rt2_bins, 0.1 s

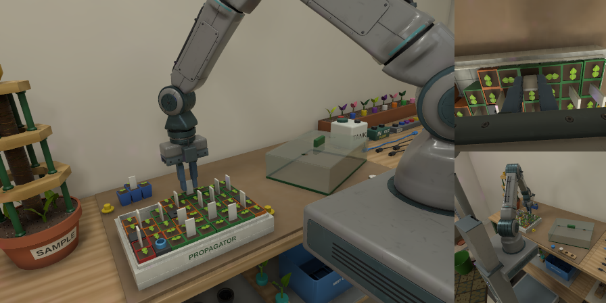R 505 295 878, 1 -1 -100, 1 -100 1, 19. Camera -148 527 1206, 83 -45 -34, -50 -86 -7

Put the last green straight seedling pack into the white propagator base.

0 128 128 128 128 128 128 216
